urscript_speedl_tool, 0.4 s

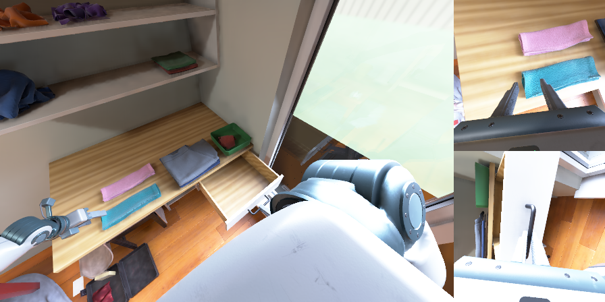R 203 879 308, -54 45 71, 28 89 -35, 12. L -584 707 205, -10 90 42, 85 -14 51, 56. Base. Head -38 50. Camera 1592, 0 77 64, 100 0 0

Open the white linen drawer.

speedl(in_tool([0.000, 0.000, 0.003, 0.00, 0.00, 0.00]), a=5) # right
rq_move(208) # right
speedl(in_tool([0.000, -0.001, 0.001, 0.00, 0.00, 0.00]), a=5) # left
rq_move(143) # left
set_base([0.000, 0.000, 0.000])
set_head([0.00, 0.00])
